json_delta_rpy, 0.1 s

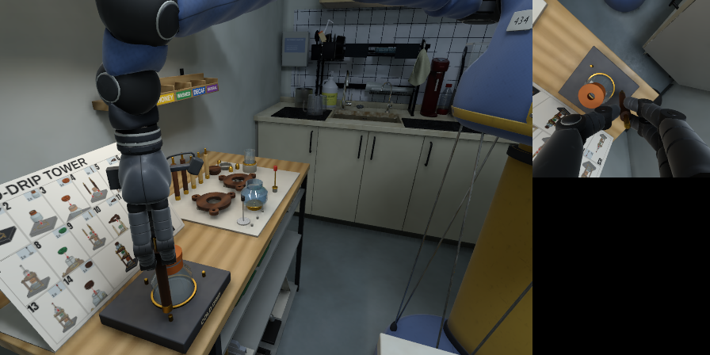R 956 102 186, -1 2 -100, -10 99 2, 5, tips 0 -12 176, 15 13 178, -15 17 178. Base. Camera 873 518 492, -21 -89 -40, -97 23 1

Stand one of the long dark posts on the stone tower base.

{"arm": {"grip": 0.00}}
